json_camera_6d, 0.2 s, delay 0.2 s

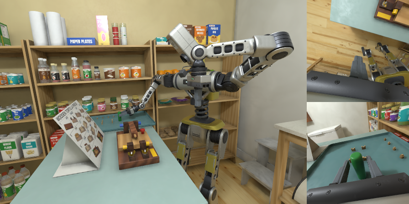R -296 111 1397, -90 35 -25, -33 -18 93, 46. L 192 6 684, 5 98 20, -28 -18 94, 0. Base. Camera 439, -4 -98 -20
{"right": {"position": [-0.296, 0.111, 1.397], "rotation": [-0.285, -0.918, -0.276, -0.326, -0.178, 0.928], "gripper": 0.046}, "left": {"position": [0.192, 0.006, 0.684], "rotation": [-0.958, 0.100, -0.267, -0.281, -0.183, 0.942], "gripper": 0.000}, "base": [0.000, 0.000, 0.000]}

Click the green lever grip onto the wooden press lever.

{"right": {"position": [-0.295, 0.115, 1.398], "rotation": [-0.286, -0.918, -0.276, -0.326, -0.178, 0.929], "gripper": 0.046}, "left": {"position": [0.192, 0.006, 0.684], "rotation": [-0.958, 0.100, -0.267, -0.282, -0.183, 0.942], "gripper": 0.000}, "base": [0.000, 0.000, 0.000]}
